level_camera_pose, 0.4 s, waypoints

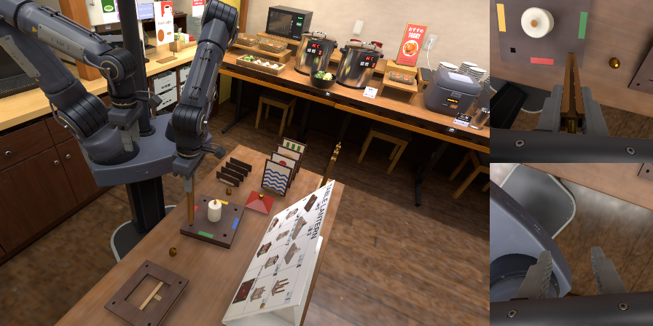R -280 461 649, 1 100 0, -6 0 -100, 42. L -104 557 587, 0 100 0, -27 0 -96, 17. Base. Camera 772, 7 61 79, 99 -11 0
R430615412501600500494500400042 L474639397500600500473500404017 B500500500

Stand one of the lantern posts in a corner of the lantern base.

L474641397500600500473500404000
